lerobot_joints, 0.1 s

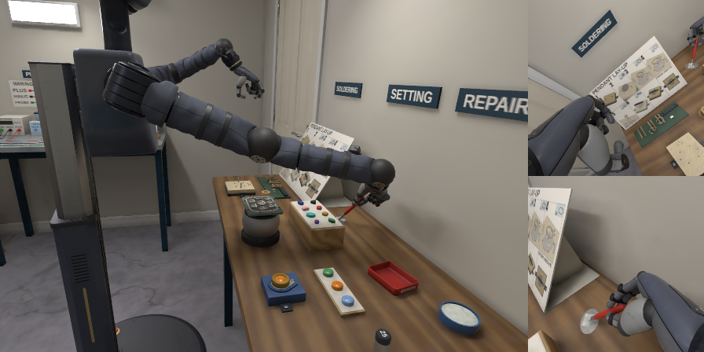R joints 65 10 60 27 3 -79 -44, 708 -308 94, -10 57 -82, 97 23 4, 3, tips 15 35 124, 24 53 125, 5 53 125, -10 43 56, -22 42 51. L joints 100 55 -75 112 79 -81 43, 530 201 372, 0 0 -100, -96 26 0, 19, tips 17 -23 106, 17 -70 107, 6 -43 74, -10 -40 66, -21 -39 60. Torso joints 785. Base. Camera 41 -1014 464, 40 86 -31, 91 -41 3
{"right_j1.pos": 64.7, "right_j2.pos": 10.1, "right_j3.pos": 59.9, "right_j4.pos": 26.9, "right_j5.pos": 3.0, "right_j6.pos": -79.4, "right_j7.pos": -43.7, "right_grip.pos": 3, "right_thumb_x.pos": 15.2, "right_thumb_y.pos": 34.8, "right_thumb_z.pos": 124.3, "right_index_x.pos": 23.7, "right_index_y.pos": 52.7, "right_index_z.pos": 124.6, "right_middle_x.pos": 5.2, "right_middle_y.pos": 53.3, "right_middle_z.pos": 125.2, "right_ring_x.pos": -9.7, "right_ring_y.pos": 43.4, "right_ring_z.pos": 55.6, "right_little_x.pos": -21.9, "right_little_y.pos": 41.9, "right_little_z.pos": 50.8, "left_j1.pos": 99.7, "left_j2.pos": 55.4, "left_j3.pos": -75.3, "left_j4.pos": 112.4, "left_j5.pos": 79.0, "left_j6.pos": -81.4, "left_j7.pos": 42.5, "left_grip.pos": 19, "left_thumb_x.pos": 16.9, "left_thumb_y.pos": -23.3, "left_thumb_z.pos": 106.3, "left_index_x.pos": 16.9, "left_index_y.pos": -70.1, "left_index_z.pos": 107.2, "left_middle_x.pos": 6.2, "left_middle_y.pos": -43.4, "left_middle_z.pos": 74.3, "left_ring_x.pos": -9.9, "left_ring_y.pos": -40.5, "left_ring_z.pos": 66.1, "left_little_x.pos": -21.5, "left_little_y.pos": -39.1, "left_little_z.pos": 59.7, "t1.pos": 784.5, "forward.pos": 0.0, "left.pos": 0.0, "turn_left.pos": 0.0}

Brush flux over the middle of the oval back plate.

{"right_j1.pos": 63.5, "right_j2.pos": 9.0, "right_j3.pos": 59.9, "right_j4.pos": 30.9, "right_j5.pos": 3.3, "right_j6.pos": -82.1, "right_j7.pos": -44.2, "right_grip.pos": 0, "right_thumb_x.pos": 13.2, "right_thumb_y.pos": 44.1, "right_thumb_z.pos": 121.3, "right_index_x.pos": 23.3, "right_index_y.pos": 51.3, "right_index_z.pos": 123.6, "right_middle_x.pos": 5.1, "right_middle_y.pos": 44.1, "right_middle_z.pos": 120.4, "right_ring_x.pos": -9.8, "right_ring_y.pos": 43.7, "right_ring_z.pos": 55.4, "right_little_x.pos": -21.3, "right_little_y.pos": 41.1, "right_little_z.pos": 51.6, "left_j1.pos": 99.7, "left_j2.pos": 55.4, "left_j3.pos": -75.3, "left_j4.pos": 112.4, "left_j5.pos": 79.0, "left_j6.pos": -81.3, "left_j7.pos": 42.5, "left_grip.pos": 19, "left_thumb_x.pos": 17.0, "left_thumb_y.pos": -23.2, "left_thumb_z.pos": 107.2, "left_index_x.pos": 16.2, "left_index_y.pos": -70.2, "left_index_z.pos": 107.2, "left_middle_x.pos": 6.2, "left_middle_y.pos": -43.5, "left_middle_z.pos": 73.7, "left_ring_x.pos": -10.0, "left_ring_y.pos": -40.5, "left_ring_z.pos": 66.2, "left_little_x.pos": -21.0, "left_little_y.pos": -39.0, "left_little_z.pos": 59.0, "t1.pos": 784.6, "forward.pos": 0.2, "left.pos": 0.0, "turn_left.pos": 0.0}
